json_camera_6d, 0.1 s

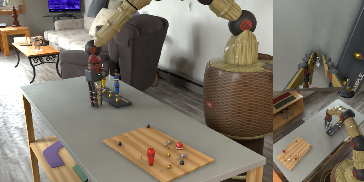R -199 58 1785, 4 95 31, 66 -26 70, 24. Base. Camera 628, -3 -95 -31
{"arm": {"position": [-0.199, 0.058, 1.785], "rotation": [-0.748, -0.181, 0.639, 0.663, -0.256, 0.704], "gripper": 0.024}, "base": [0.000, 0.000, 0.000]}

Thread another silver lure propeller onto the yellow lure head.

{"arm": {"position": [-0.200, 0.058, 1.785], "rotation": [-0.748, -0.182, 0.638, 0.663, -0.256, 0.704], "gripper": 0.000}, "base": [0.000, 0.000, 0.000]}
